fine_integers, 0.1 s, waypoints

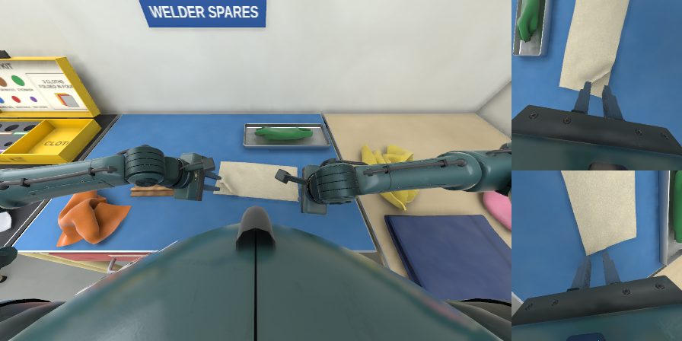R 362 -136 847, 44 2 -90, 90 -9 43, 22. L 389 118 861, 38 -42 -83, -89 8 -45, 22. Base. Head 0 52. Camera 105 0 1278, 62 0 -78, 0 -100 0
36204,-13598,84660,20700,18951,4939,2217,38856,11773,86104,-19106,22870,-9218,2185,0,0,0,-4,8994

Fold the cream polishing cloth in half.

36086,-14573,85937,21746,18986,3930,2217,38631,12526,87513,-20129,22722,-7959,2185,-10,24,1,-1,8988
